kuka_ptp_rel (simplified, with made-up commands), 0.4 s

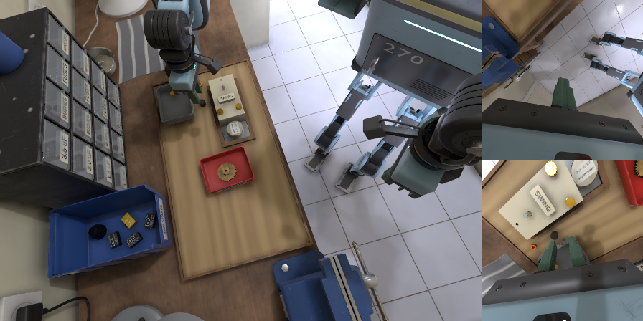R joints 114 73 -83 103 -89 96 88, 463 -435 987, 0 1 -100, 85 53 1, 24. L joints 130 23 -84 105 106 -98 -3, 426 55 1085, 0 0 -100, -100 -4 0, 0. Torso joints 424. Base. Camera 670 -50 1532, -22 -28 -93, -61 78 -9

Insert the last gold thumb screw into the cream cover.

R: PTP_REL {A1 -1.76, A2 1.60, A3 2.06, A4 -6.98, A5 -1.17, A6 0.52, A7 -48.85}
L: GRIP(0.2)
